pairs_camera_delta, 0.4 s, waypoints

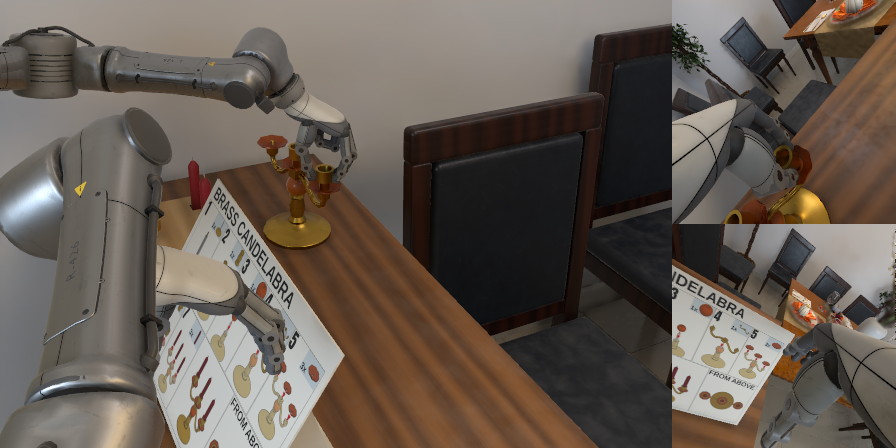R -129 132 759, -2 85 53, 97 -12 22, 104, tips 9 -10 133, 25 112 135, 7 113 135, -11 113 131. L -21 -89 1329, -4 84 54, -99 3 -11, 24, tips 15 -31 134, 26 -71 136, 7 -71 135, -11 -45 63. Base. Camera 806, 2 -85 -53

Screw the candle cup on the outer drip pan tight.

R: position x=+0 y=+0 z=+0 | L: position x=+1 y=+1 z=+0 rotation rx=-1.6 ry=+33.0 rz=+20.1 grip=-15 thumb thumb_x=+0 thumb_y=-10 thumb_z=-3 index index_x=-1 index_y=+7 index_z=-2 middle middle_x=+0 middle_y=+5 middle_z=-1 ring ring_x=+0 ring_y=-1 ring_z=-2 | base forward=+0 left=+0 turn_left=+0.0
